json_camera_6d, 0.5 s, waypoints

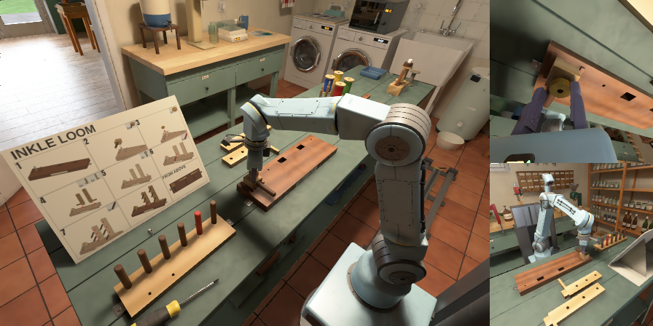R 29 16 784, -3 77 64, 6 -64 77, 40. Camera 601, 5 -76 -65
{"arm": {"position": [0.029, 0.016, 0.784], "rotation": [-0.998, -0.062, 0.023, 0.057, -0.638, 0.768], "gripper": 0.040}}

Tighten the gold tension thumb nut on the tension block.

{"arm": {"position": [0.012, 0.020, 0.779], "rotation": [-0.526, 0.537, -0.659, -0.850, -0.358, 0.387], "gripper": 0.040}}
